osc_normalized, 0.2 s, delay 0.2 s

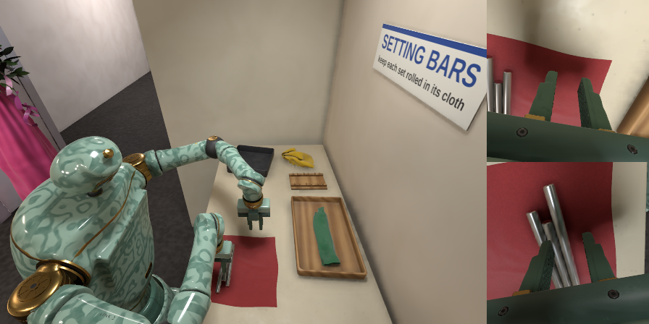R 431 -35 44, 0 1 -100, -100 4 0, 35. L 558 114 80, 4 0 -100, 100 -3 4, 26. Base. Camera 582 -481 786, -8 82 -57, 100 5 -5

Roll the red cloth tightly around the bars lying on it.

[-0.045, -0.067, 0.003, 0.000, 0.000, 0.000, 0.45, -0.143, -0.002, -0.011, -0.002, 0.026, -0.001, 0.58, 0.000, 0.000, 0.000]
